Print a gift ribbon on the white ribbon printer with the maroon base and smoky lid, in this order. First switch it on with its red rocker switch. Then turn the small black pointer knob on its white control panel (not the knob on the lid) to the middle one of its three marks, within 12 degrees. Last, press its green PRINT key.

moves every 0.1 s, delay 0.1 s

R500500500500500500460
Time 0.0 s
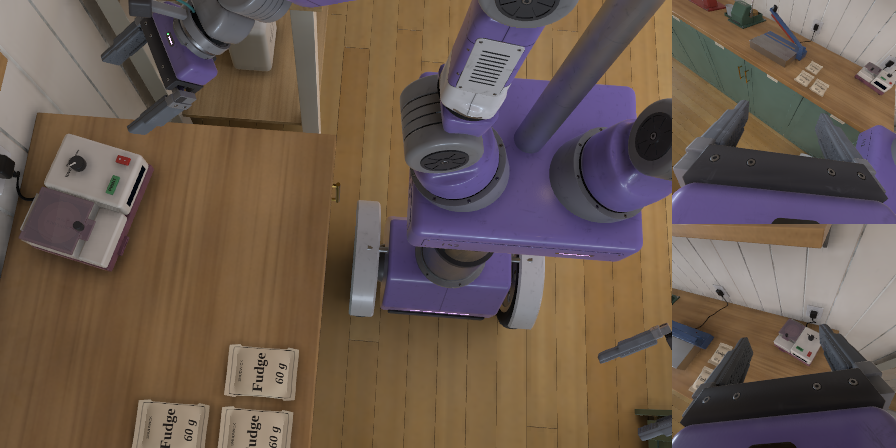C575 R428693342422555470461495592094e543634349 L591721250420549465459498591094e650640323

R499506500499499499460
R497516501498499497460
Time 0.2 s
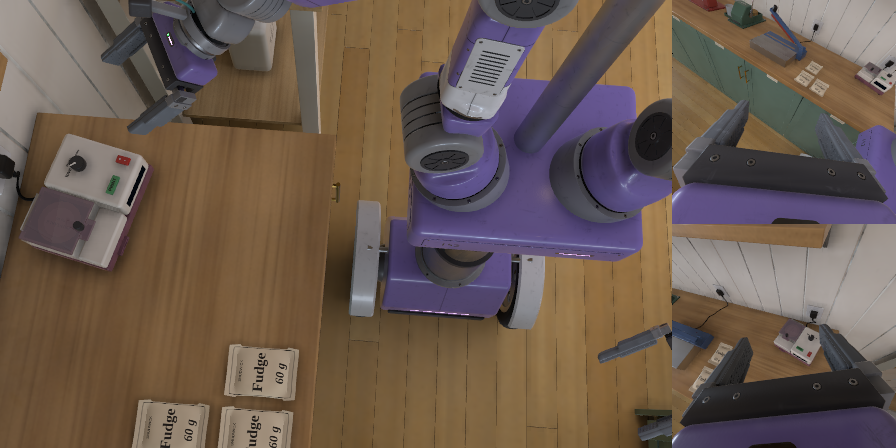C575 R428693342422555470461495592094e543634349 L591721250420549465459498591094e650640323

R494528502497498495500
R492537503496497494460
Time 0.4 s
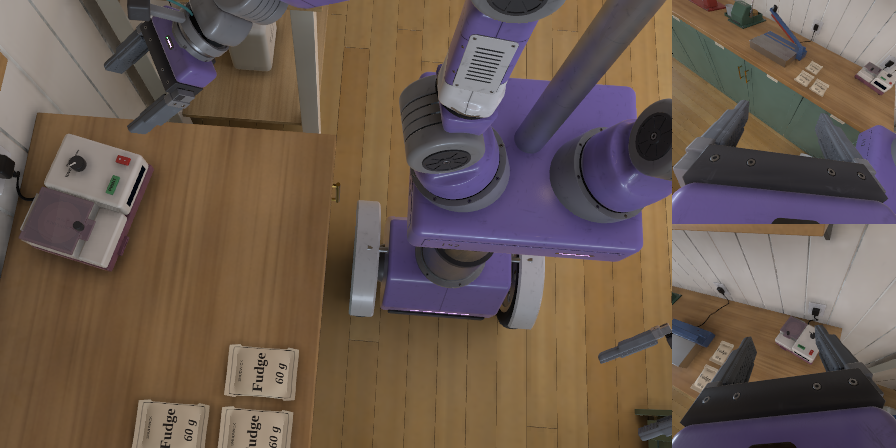C575 R428697343424557468460498591076e541634350 L591721250420549465459498591094e650640323

R491544504495498494460
R491549506494499495460
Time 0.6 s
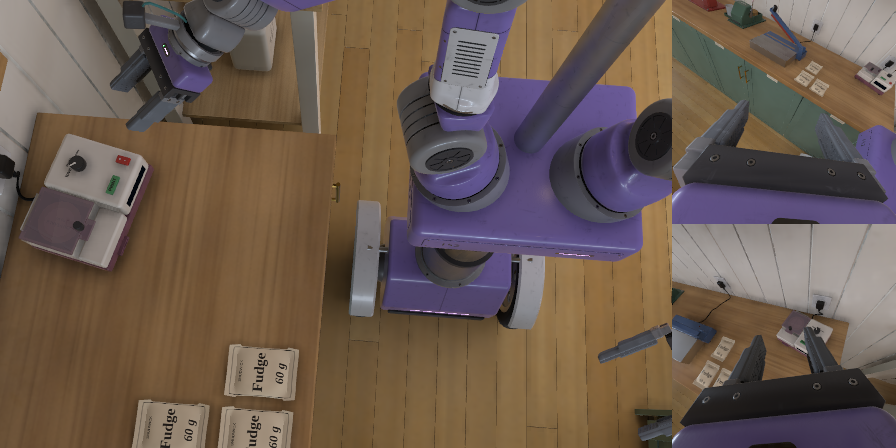C575 R426706343428559464457502590054e535634353 L591721250420549465459498591094e650640323

R490552508495501496460
R490553510496502497467
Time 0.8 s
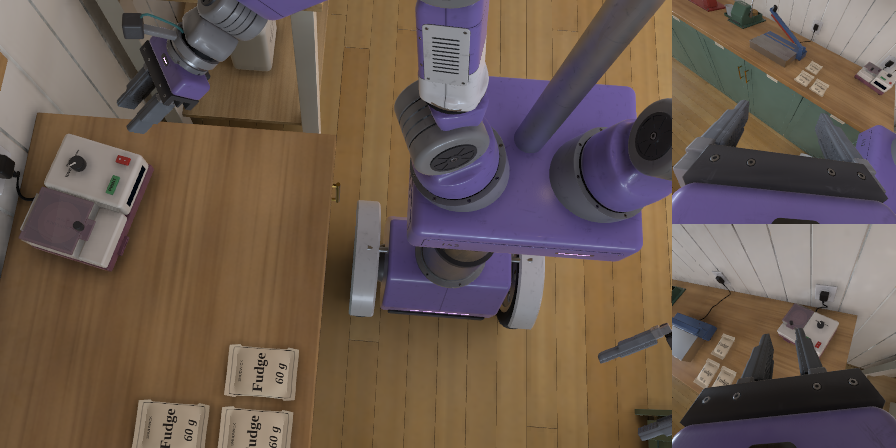C575 R424717345430560461457508590026e525635355 L591721250420549465459498591094e650640323

R490552511498504498500
R490551513500506499500
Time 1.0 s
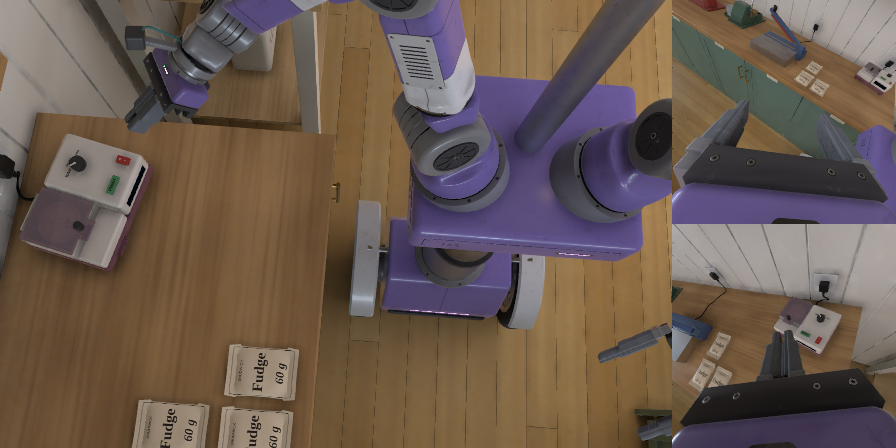C575 R421728347431561461459512591000e513637353 L591721250420549465459498591094e650640323

R491551515502507499500
R492552517504507499500
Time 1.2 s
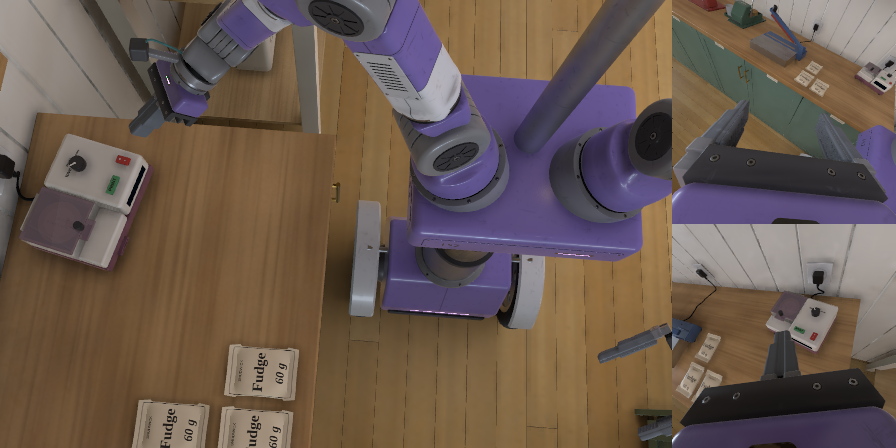C575 R419739350430562465463511592000e501641349 L591721250420549465459498591094e650640323

R493549517505507500500e454531487
R495545516506508500500
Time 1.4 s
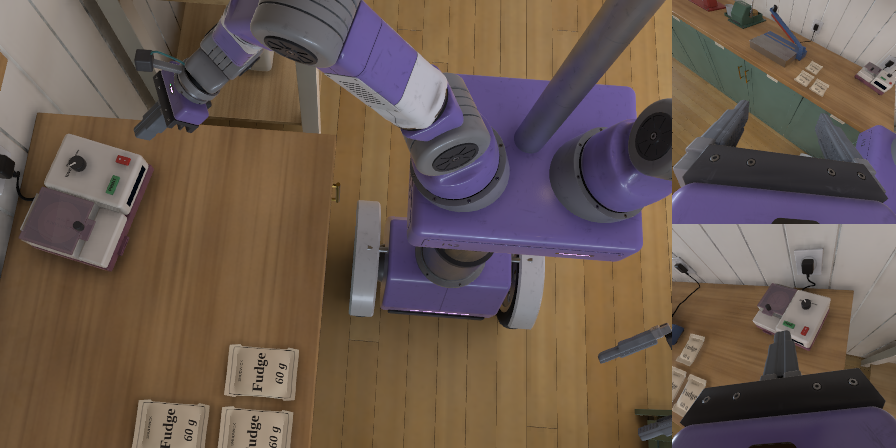C575 R418750353429563470468509594000e489647344 L591721250420549465459498591094e650640323

R497537514506507500500
R498529511506505499500
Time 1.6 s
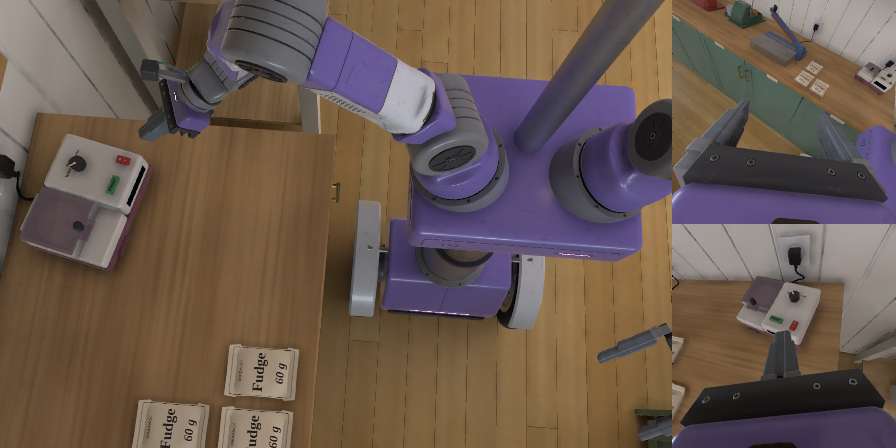C575 R417759357427564477474505596000e481654342 L591721250420549465459498591094e650640323

R499518507504503499500
R499507503502502500500
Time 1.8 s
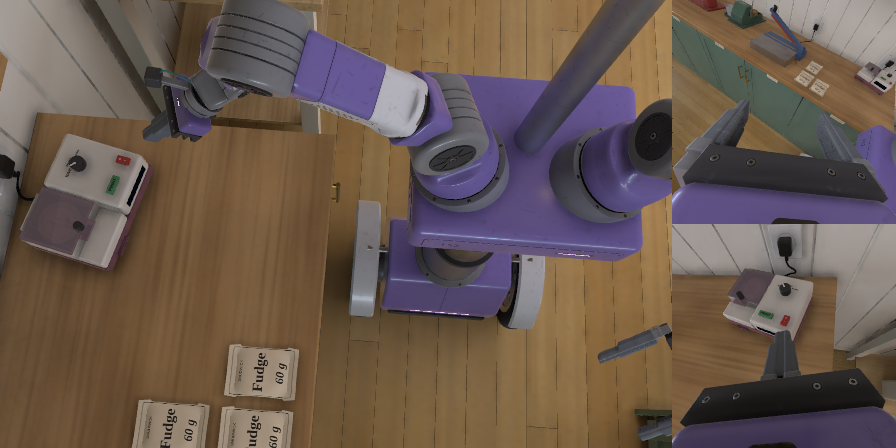C575 R416765359427566482476501597000e476659340 L591721250420549465459498591094e650640323

hold
hold
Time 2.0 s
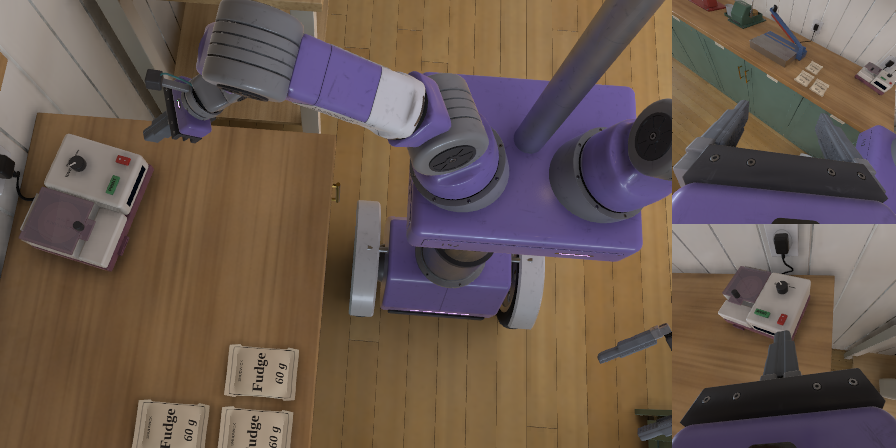C575 R416766359426565483478500597000e475660340 L591721250420549465459498591094e650640323

R499500499
R488504494
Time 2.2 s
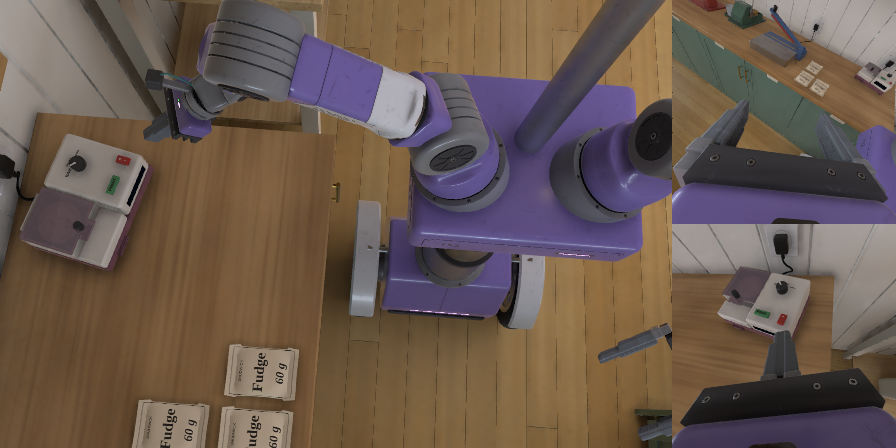C575 R416766359426566483478500597000e475660339 L591721250420549465459498591094e650640323

R476508490
R469513487
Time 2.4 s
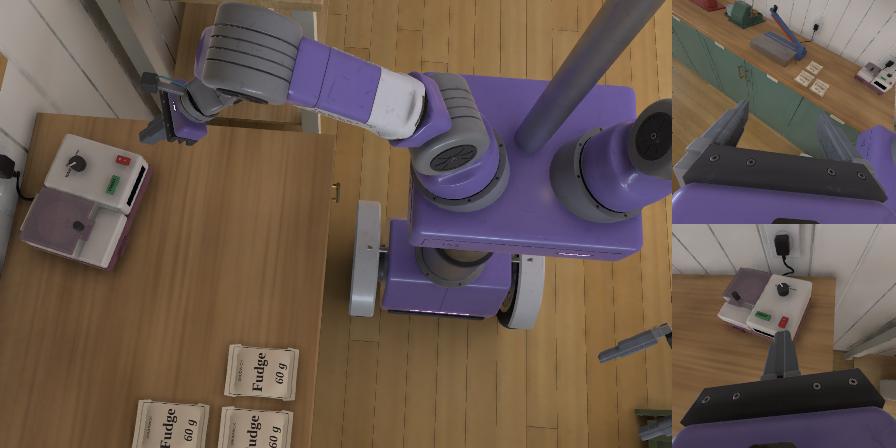C575 R413767358426565483477500597000e474661339 L591721250420549465459498591094e650640323

R468518487
R475520490
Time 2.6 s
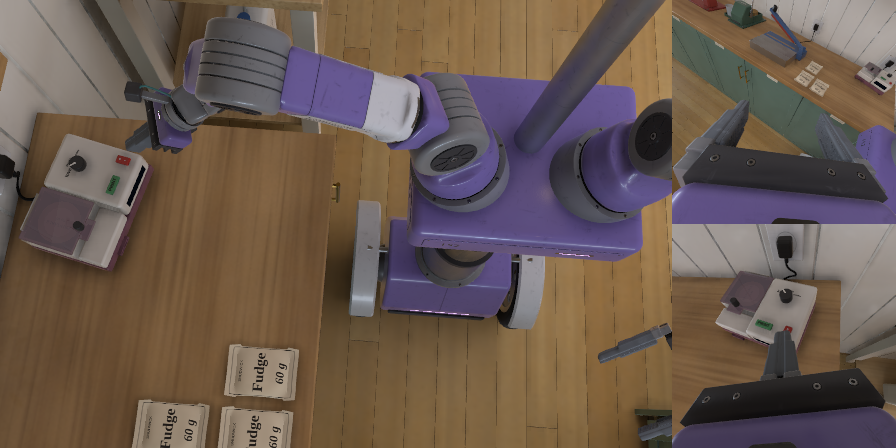C575 R406770355426566483477500597000e471664337 L591721250420549465459498591094e650640323

R484519494
R492516498500500500500
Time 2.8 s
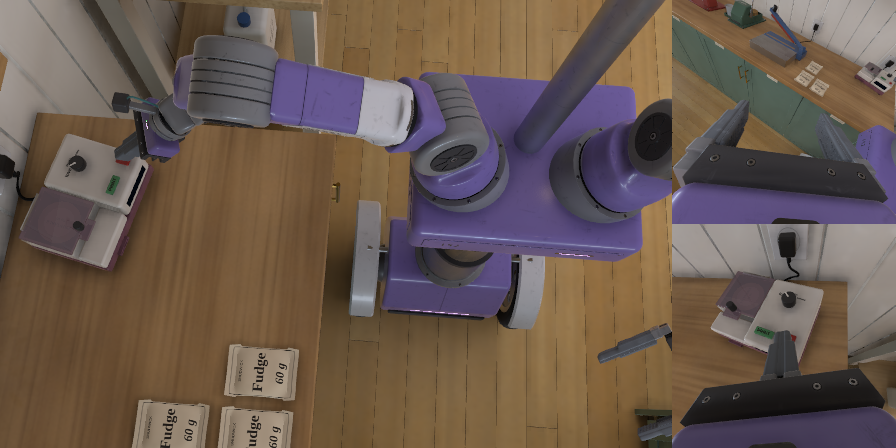C575 R401774353427566483477500597000e468669335 L591721250420549465459498591094e650640323

R497512500
R500508500
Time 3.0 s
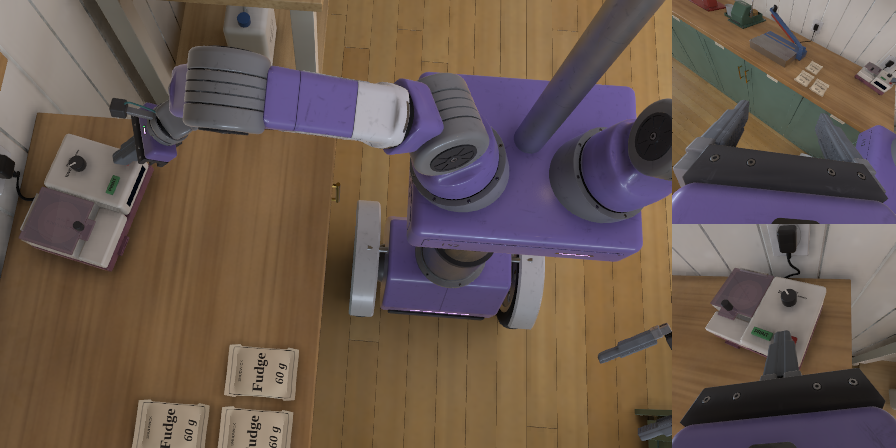C575 R399778353427566483477500597000e466673334 L591721250420549465459498591094e650640323

R501506500
hold
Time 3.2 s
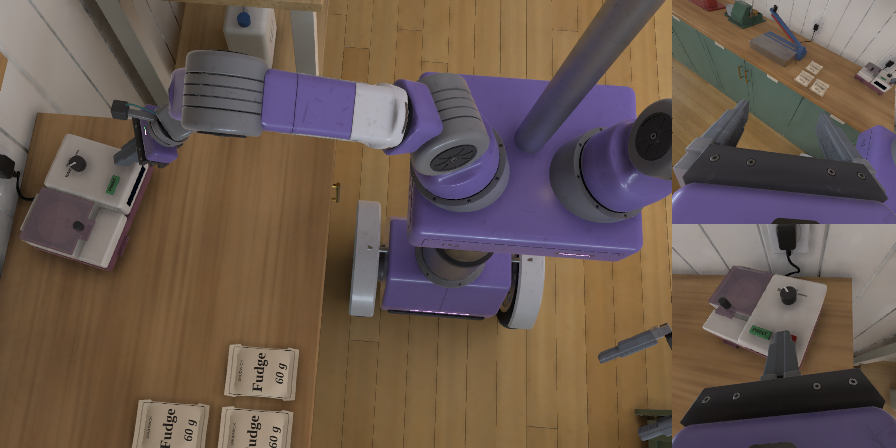C575 R399779353426565483477500597000e465675334 L591721250420549465459498591094e650640323

R500503500
R500497500
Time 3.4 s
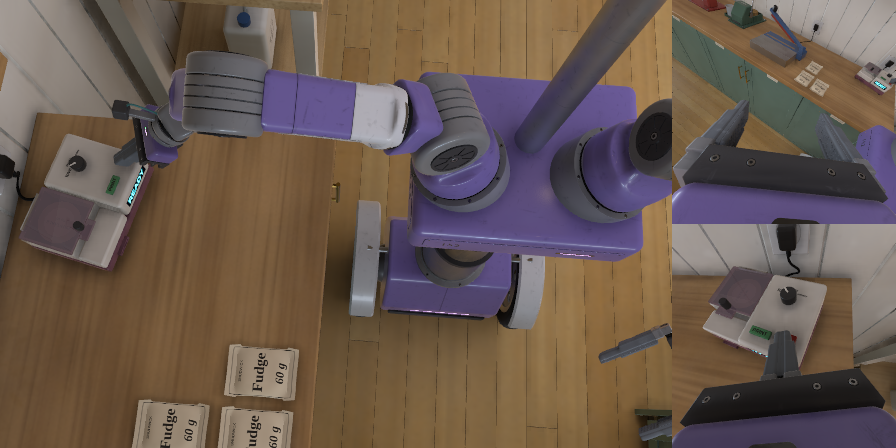C575 R399779353426565483477500597000e464675334 L591721250420549465459498591094e650640323

R500491500500499499540
R498484499500495501540
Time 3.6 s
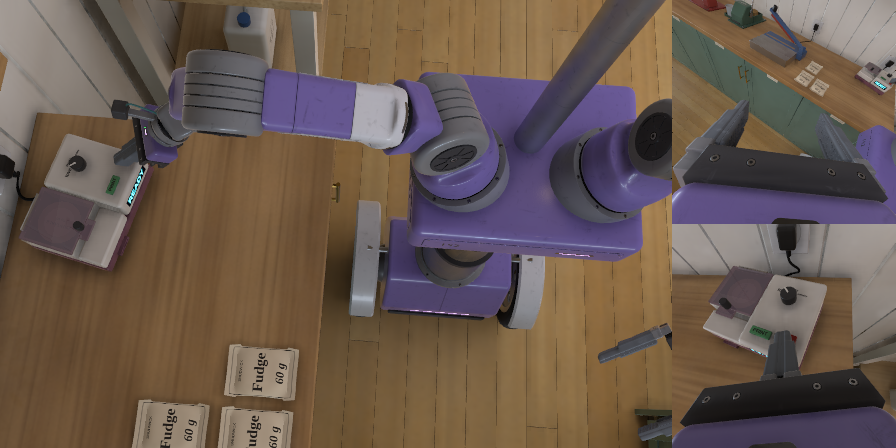C575 R399778353427566483477500597000e465675334 L591721250420549465459498591094e650640323

R496483498500492502540
R492487497499491502540
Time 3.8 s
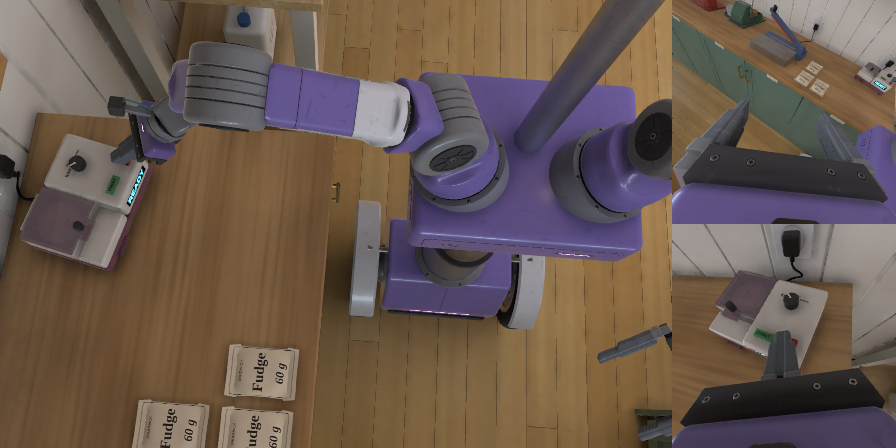C575 R399774352427565479473500596000e466672335 L591721250420549465459498591094e650640323

R490493496499493501540
R493497497499496500537
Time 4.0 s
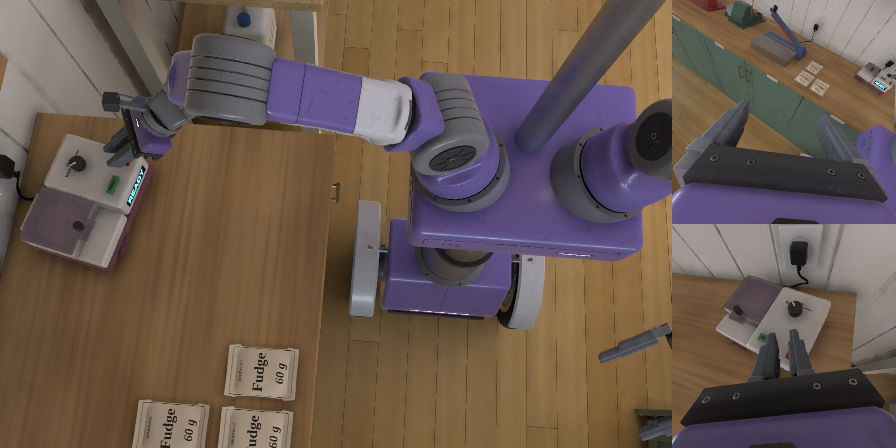C575 R397772352427564474467500594025e467671336 L591721250420549465459498591094e650640323

R498499498500498500500
hold
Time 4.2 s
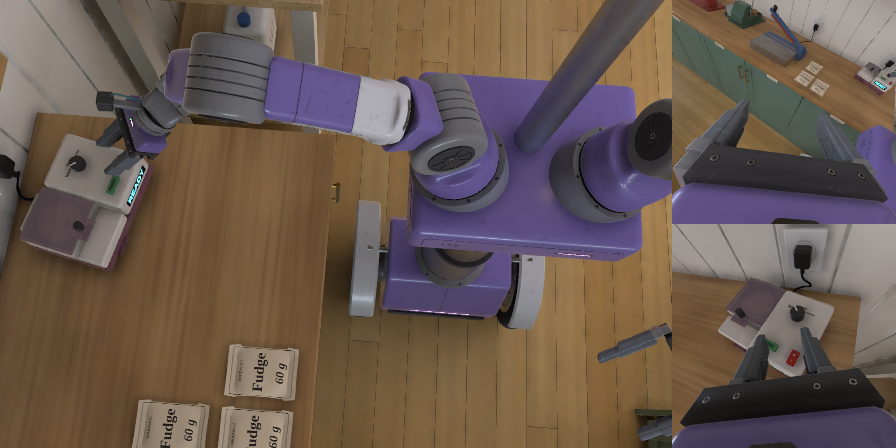C575 R396772351428564473465500594053e466671337 L591721250420549465459498591094e650640323

hold
hold
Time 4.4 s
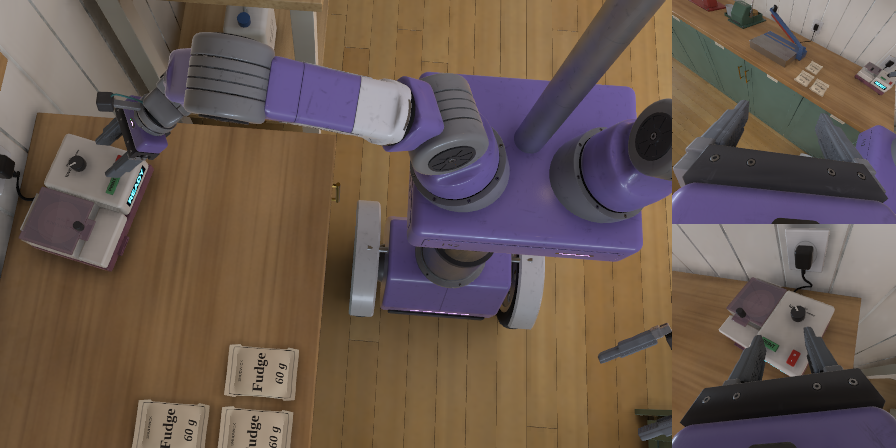C575 R396771351428564473464500593055e466671337 L591721250420549465459498591094e650640323

hold
R485503505500497501500
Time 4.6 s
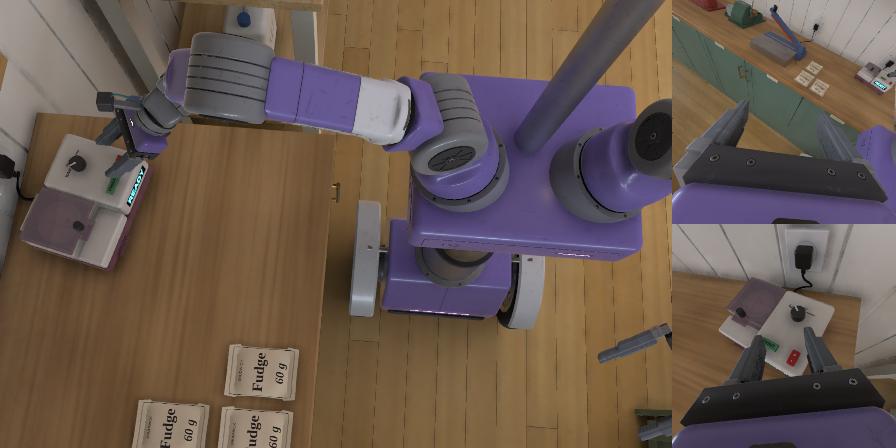C575 R396772351428564472464500593055e466671337 L591721250420549465459498591094e650640323

R469506509499495501500
R462512505499493501500
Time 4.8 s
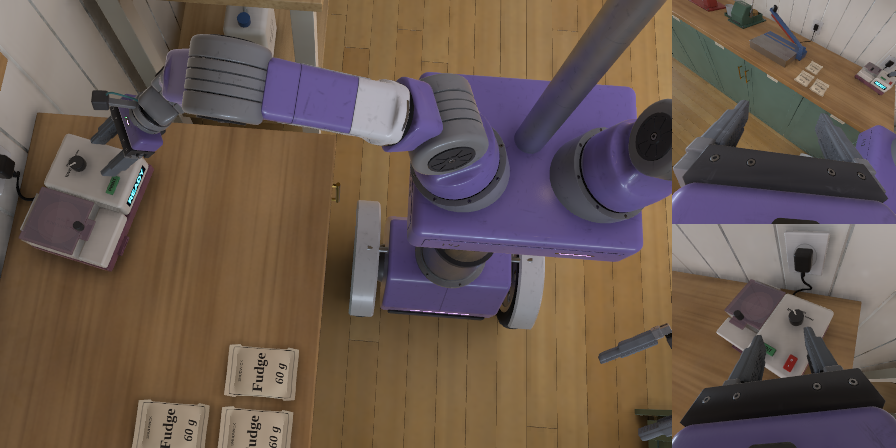C575 R392772352428563470462500592055e465673338 L591721250420549465459498591094e649640323

R464516498500493501500
R473516494500495501500
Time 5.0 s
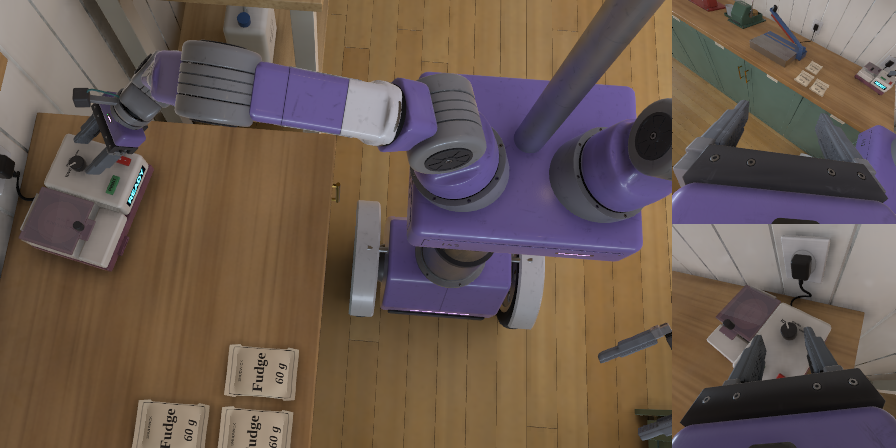C575 R384775353430563466457500590055e462679340 L591721250420549465459498591094e650640323

R483512494500496501500
R492506496500498501500
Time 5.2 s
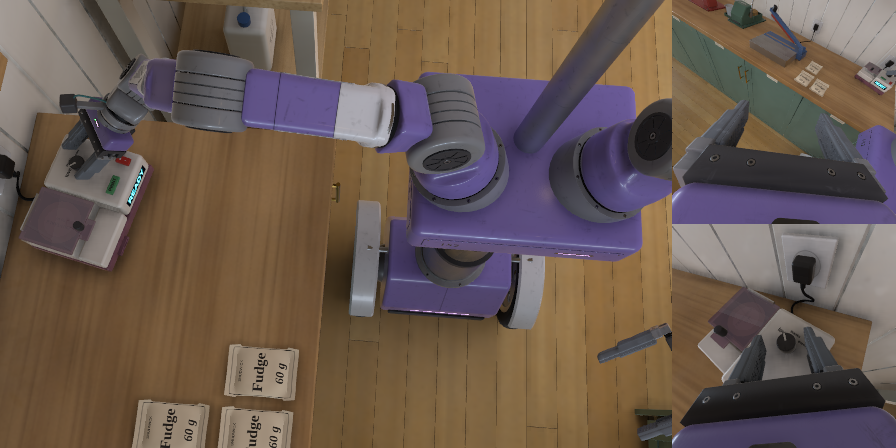C575 R378779351431562464454500589055e459686340 L591721250420549465459498591094e650640323

R497502499
hold
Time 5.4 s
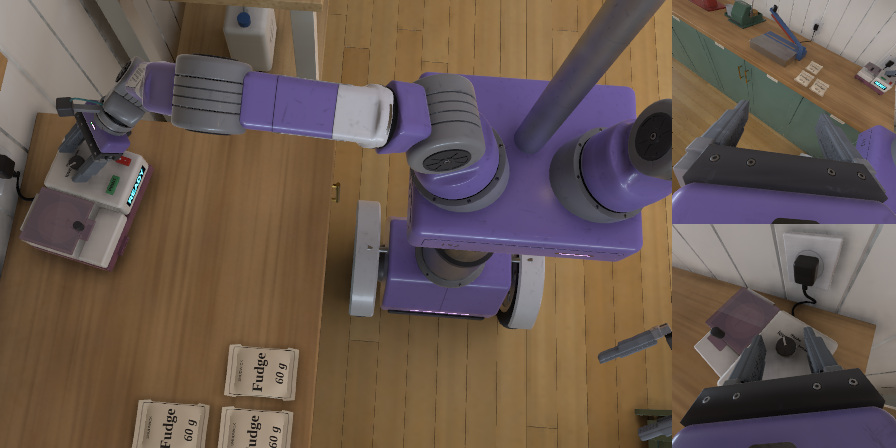C575 R377780351431562463453500588055e458689341 L591721250420549465459498591094e650640323

R500500500500500500465
hold
hold
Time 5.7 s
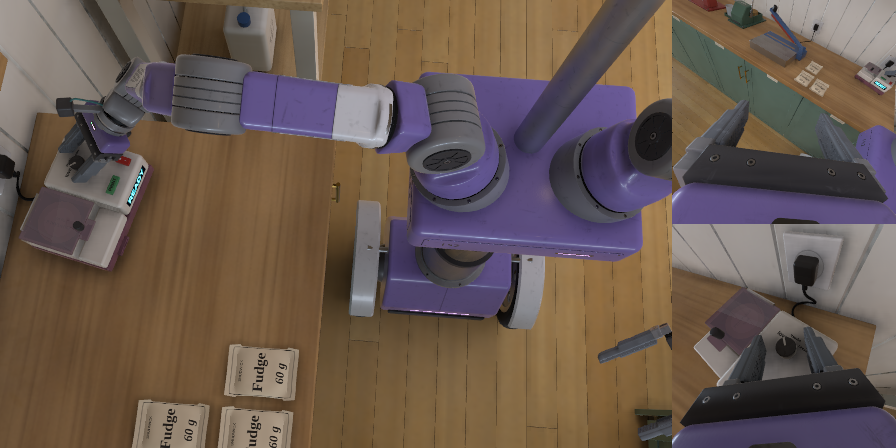C575 R377780351431562463453500588055e458689341 L591721250420549465459498591094e650640323

hold
hold
hold
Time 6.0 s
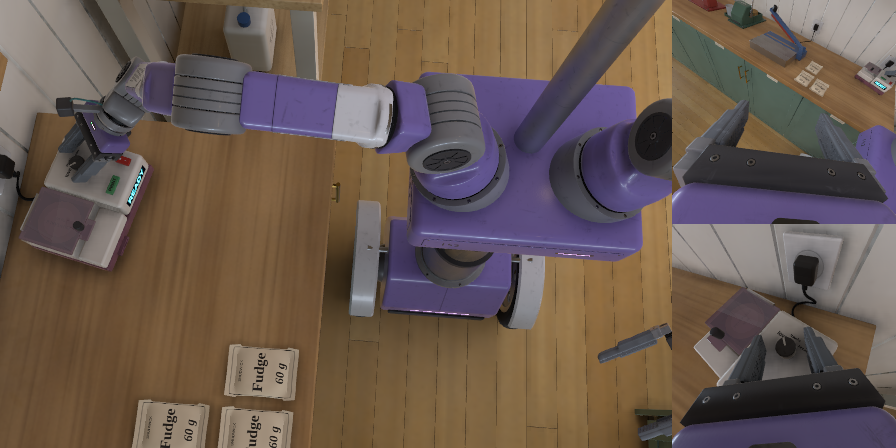C575 R377780351431562463453500588055e458689341 L591721250420549465459498591094e650640323

hold
hold
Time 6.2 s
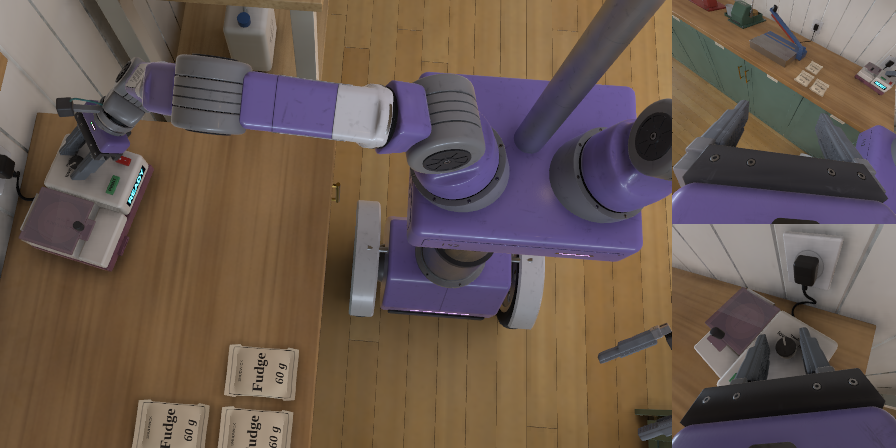C575 R377780351431562463453500588037e458689341 L591721250420549465459498591094e650640323

hold
hold
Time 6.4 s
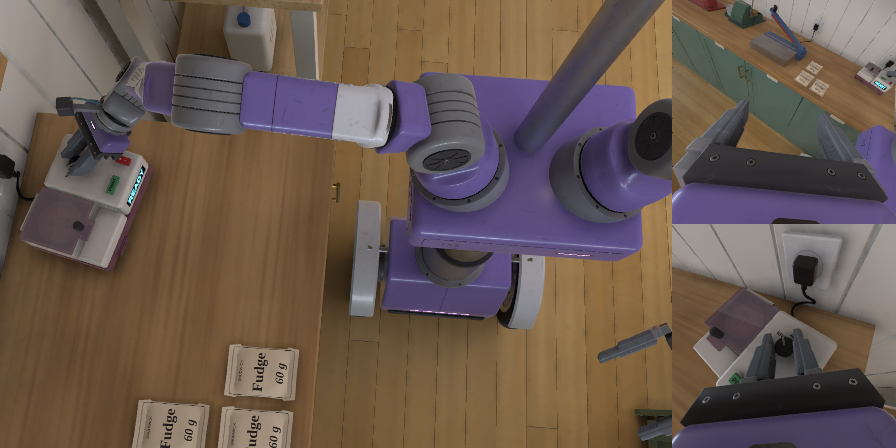C575 R377780351431562463453500588028e458689341 L591721250420549465459498591094e650640323

R500500499500501500500
R500500499500506500500
R499500500500511500500
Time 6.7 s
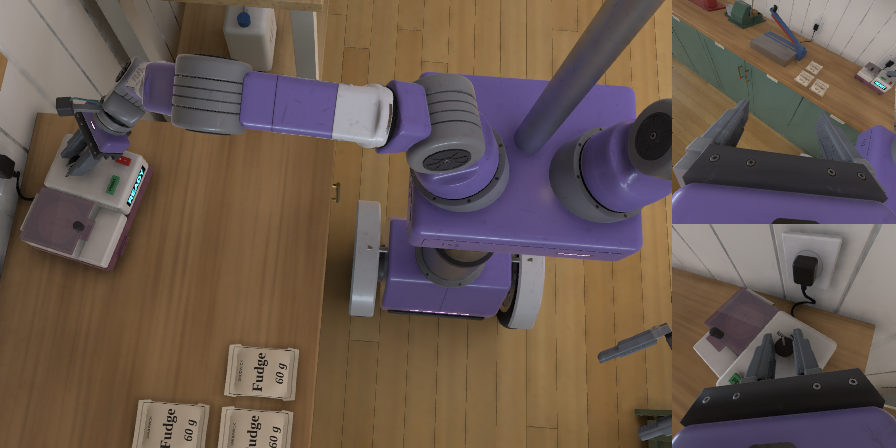C575 R377780351431562463453500588028e458689341 L591721250420549465459498591094e650640323

R499500500500515500500
R499500500500518500500
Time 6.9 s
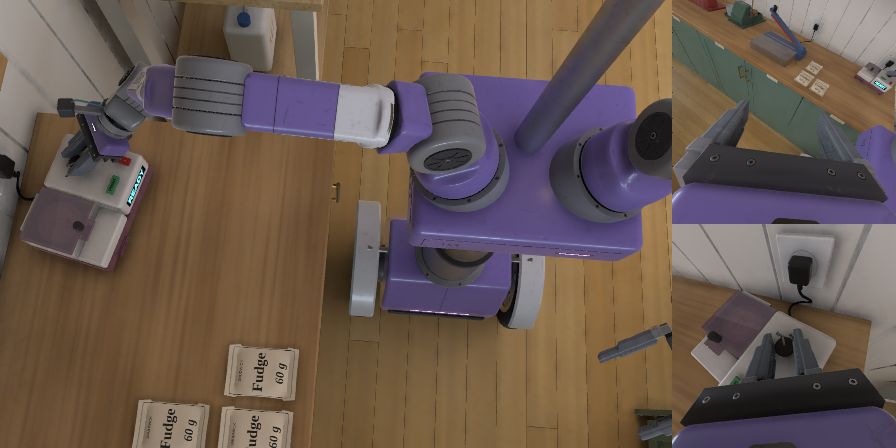C575 R377780351428562469460500592028e459687339 L591721250420549465459498591094e650640323

R500500500500519500500
R500500500500519500500
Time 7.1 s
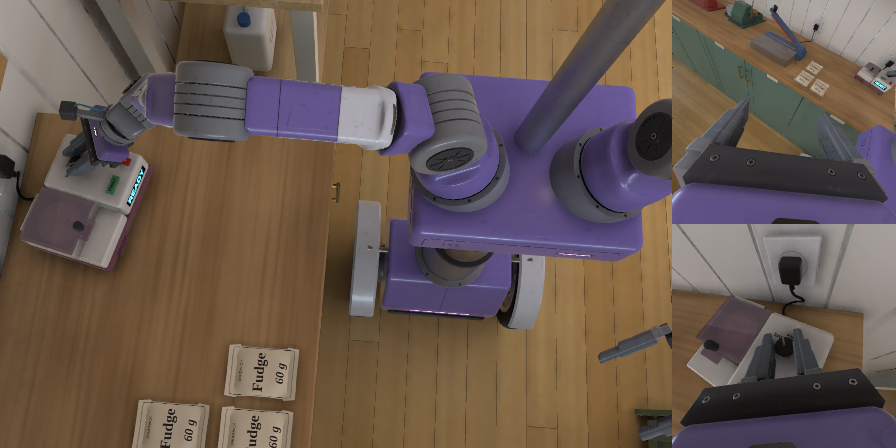C575 R377780352424562479473500596028e459685336 L591721250420549465459498591094e650640323

R500500500500519500500
R500500500500519500500
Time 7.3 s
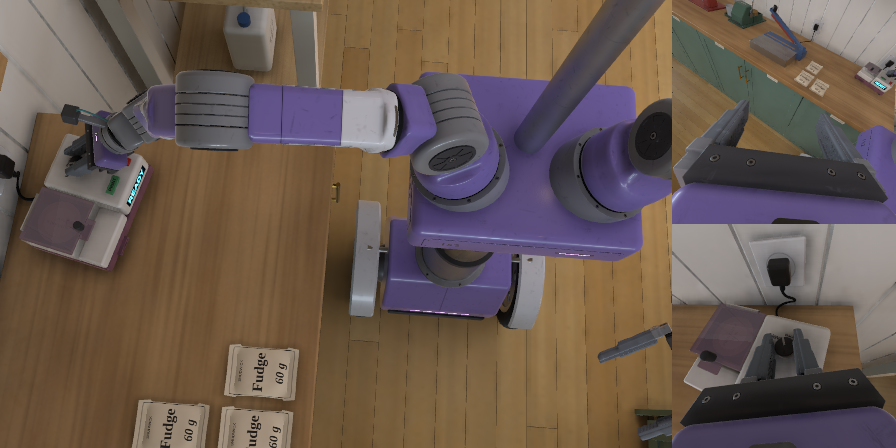C575 R377780352422562490487500599028e460684332 L591721250420549465459498591094e650640323

R500501501500519499500e505509463
R501502501500519499500e509522444
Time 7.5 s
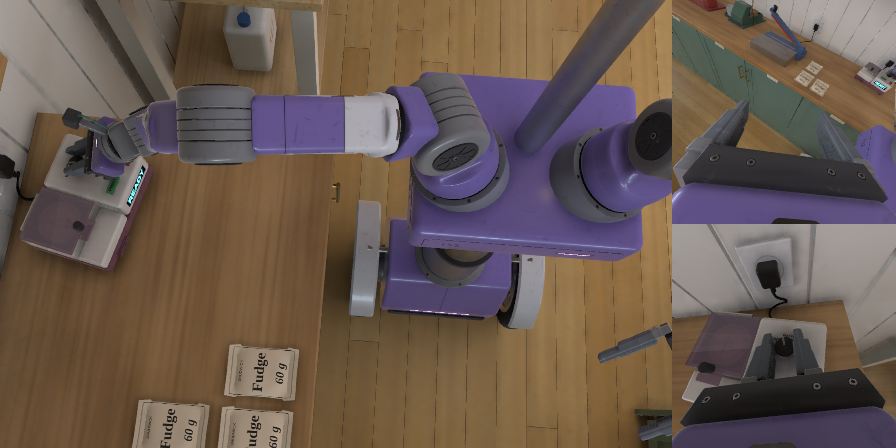C575 R377780352421561501502500600028e461684327 L591721250420549465459498591094e650640323

R501501501500518500500e511529443
R500501500500516500500e512527455
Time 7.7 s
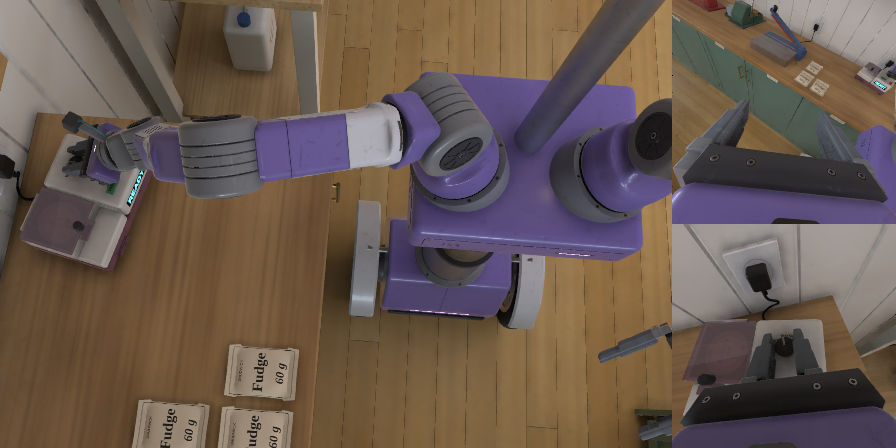C575 R377780353422562512516500599028e463688316 L591721250420549465459498591094e650640323

R500500500500513500500
R500500500500510500516
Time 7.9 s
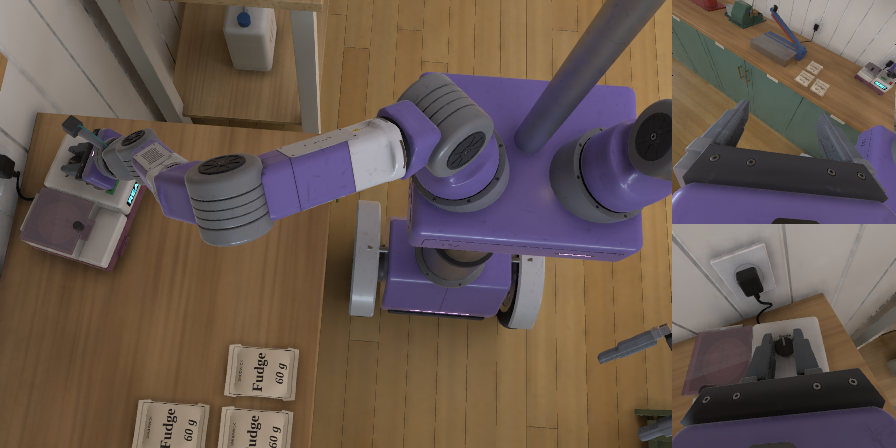C575 R377779353424562522528500596028e466694306 L591721250420549465459498591094e650640323

hold
hold
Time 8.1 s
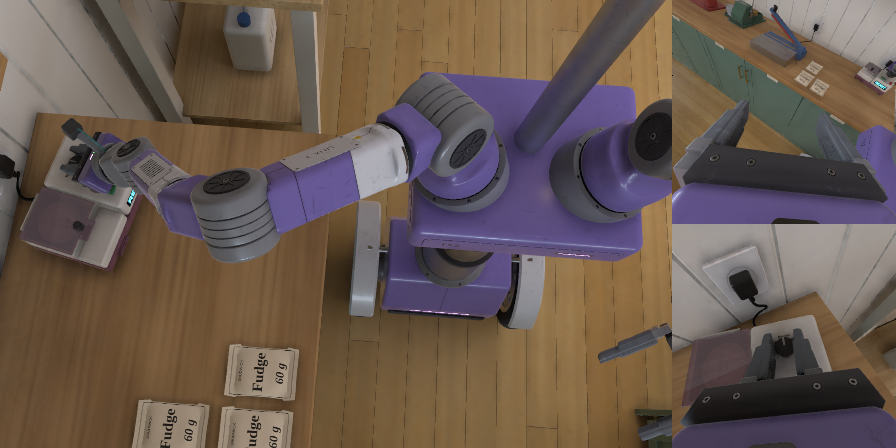C575 R377779353426562528535500594028e467696303 L591721250420549465459498591094e650640323

R500500499500500500500
hold
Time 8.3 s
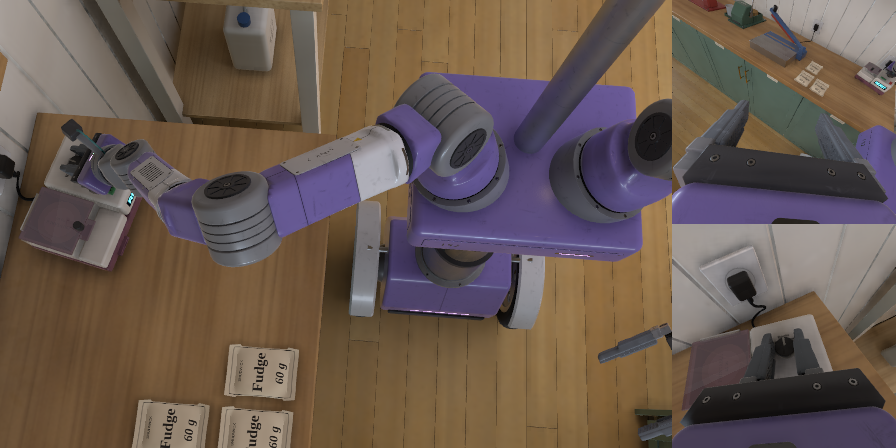C575 R377780353427562528536500593036e467696302 L591721250420549465459498591094e650640323

hold
R500499500
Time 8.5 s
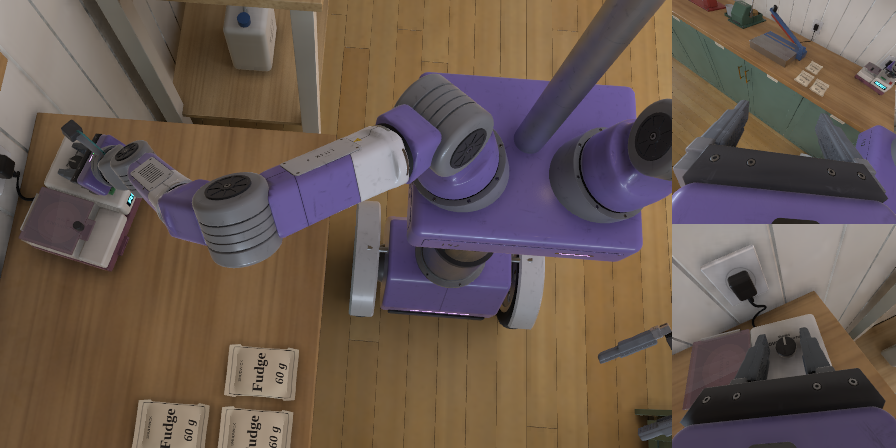C575 R377779353427562529536500593044e467696302 L591721250420549465459498591094e650640323

R505494498e505499492
R511488495500499500500e510495486
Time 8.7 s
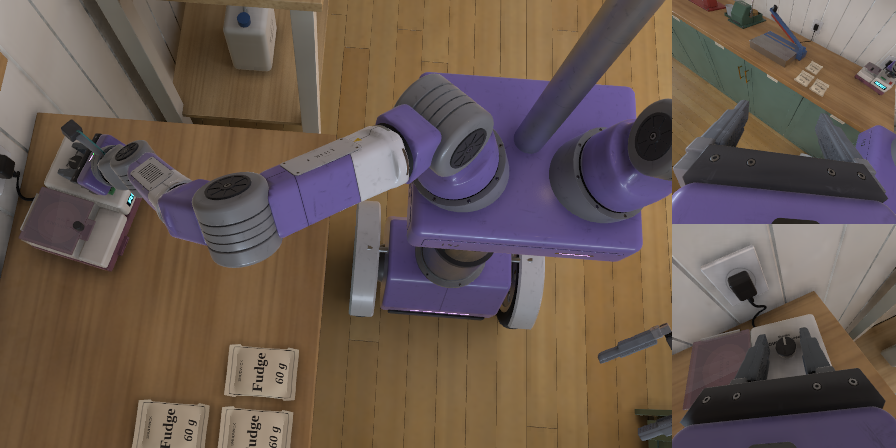C575 R377779353427562529536500593044e467696302 L591721250420549465459498591094e650640323

R518485491500495500500e514489484
R523485488500490499460e515489484
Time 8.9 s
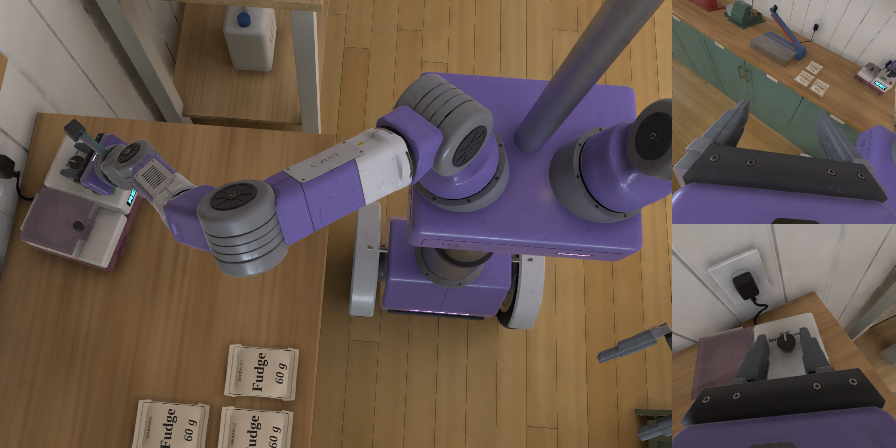C575 R380776351426562527535500594044e469695299 L591721250420549465459498591094e650640323

R526490485500488498460e515490485
R527495483500488498460e513491488
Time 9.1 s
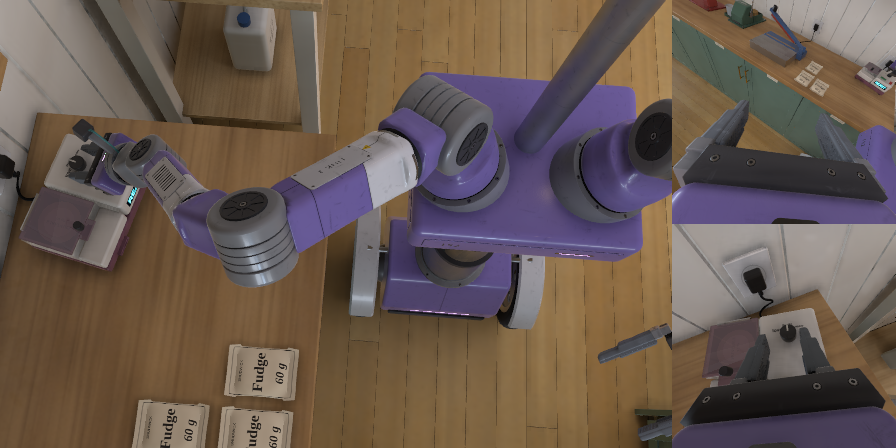C575 R386773348425562521527500596044e473692296 L591721250420549465459498591094e650640323

R523500484499489498500e510495490
R518504488499491499472e505498495
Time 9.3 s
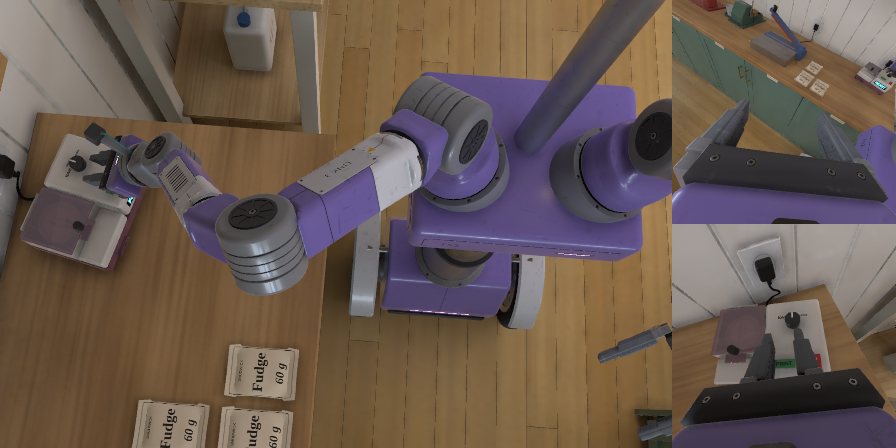C575 R391772345424563514518500598021e476690293 L591721250420549465459498591094e650640323

R510505493500495499500e502500498
Re501501499
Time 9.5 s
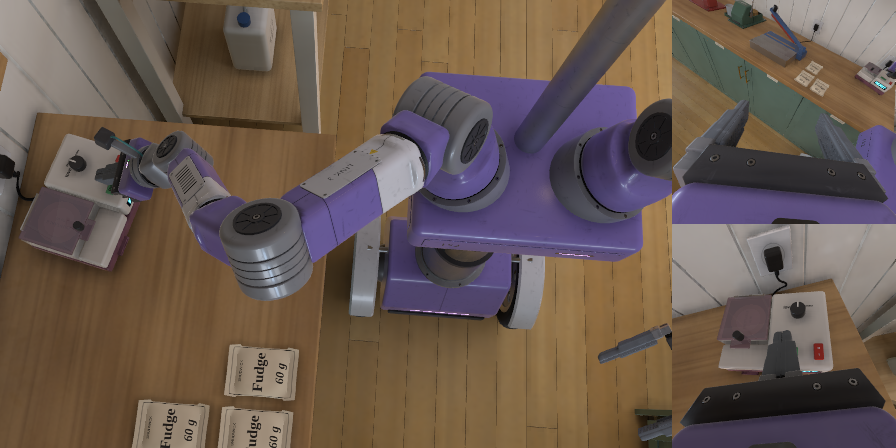C575 R395773343424564510513500599000e477690291 L591721250420549465459498591094e650640323

R500500500500499500500
hold
